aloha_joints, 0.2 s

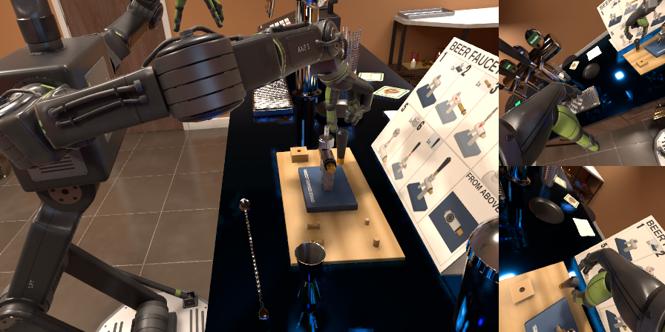R joints 109 27 -108 79 93 -50 25, 612 -76 1068, 0 0 -100, 87 49 0, 42, tips 15 18 124, 23 76 126, 6 75 125, -10 40 66, -21 39 59. L joints 118 67 -58 127 101 -110 61, 321 262 1250, 0 0 -100, -100 0 0, 96, tips 15 12 123, 21 -106 124, 4 -106 125, -13 -107 122, -28 -104 102. Torso joints 439. Base. Camera 329 -750 1406, 8 85 -53, 99 -14 -8
[2.053, 1.172, -1.019, 2.217, 1.770, -1.926, 1.065, 1.00, 0.015, 0.012, 0.123, 0.021, -0.106, 0.124, 0.004, -0.106, 0.125, -0.013, -0.107, 0.122, -0.028, -0.104, 0.102, 1.899, 0.477, -1.884, 1.384, 1.625, -0.869, 0.437, 0.44, 0.015, 0.018, 0.124, 0.023, 0.076, 0.126, 0.006, 0.075, 0.125, -0.010, 0.040, 0.066, -0.021, 0.039, 0.059, 0.439, 0.000, 0.000, 0.000]

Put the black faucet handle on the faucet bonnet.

[2.052, 1.172, -1.020, 2.216, 1.768, -1.926, 1.064, 1.00, 0.015, 0.012, 0.123, 0.021, -0.106, 0.124, 0.004, -0.106, 0.125, -0.013, -0.107, 0.122, -0.028, -0.104, 0.102, 1.892, 0.476, -1.888, 1.388, 1.616, -0.861, 0.447, 0.35, 0.015, 0.022, 0.124, 0.023, 0.070, 0.126, 0.006, 0.070, 0.125, -0.010, 0.040, 0.066, -0.021, 0.039, 0.059, 0.439, 0.000, 0.000, 0.000]
